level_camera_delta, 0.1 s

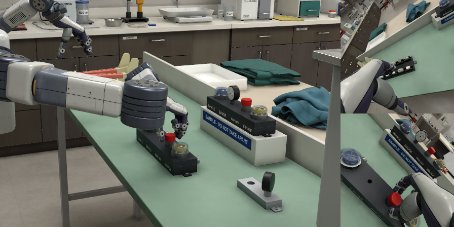R 7 526 1458, 0 100 0, 81 0 58, 40, tips 15 19 124, 23 74 125, 6 75 125, -10 40 66, -22 39 59. L -332 346 1803, 0 100 0, -77 0 -64, 96, tips 15 12 123, 21 -106 124, 4 -106 125, -13 -107 122, -28 -104 102. Base. Camera 605, 0 30 95, 100 -1 0

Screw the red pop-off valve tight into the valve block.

R500499500500500500491t500505500i500496500m500495500r500500500l500500500 L500500501 B500500500
